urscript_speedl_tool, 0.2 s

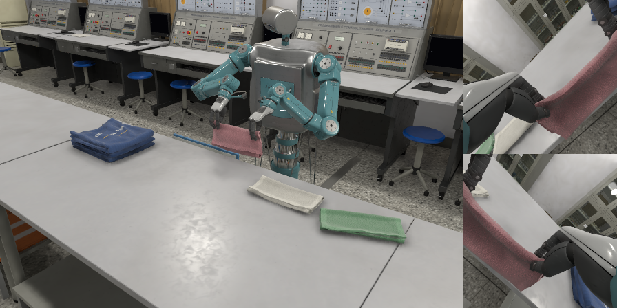R -68 659 1722, -9 99 -14, -53 -17 -83, 1, tips 16 34 125, 22 51 126, 1 50 125. L 97 660 1595, -11 99 -13, 67 17 73, 2, tips 15 -34 125, 21 -51 126, 2 -50 127. Base. Camera 1598, 0 42 91, 100 0 0

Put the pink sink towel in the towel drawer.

speedl(in_tool([0.000, 0.000, 0.000, 0.00, 0.00, 0.00]), a=5) # right
rq_move(255) # right
set_thumb([0.000, 0.000, 0.000]) # right
set_index([0.000, 0.000, 0.000]) # right
set_middle([0.000, 0.000, 0.000]) # right
speedl(in_tool([0.000, 0.000, 0.000, 0.00, 0.00, 0.00]), a=5) # left
rq_move(255) # left
set_thumb([0.000, 0.000, 0.000]) # left
set_index([0.000, 0.000, 0.000]) # left
set_middle([0.000, 0.000, 0.000]) # left
set_base([-0.029, -0.203, 0.00])
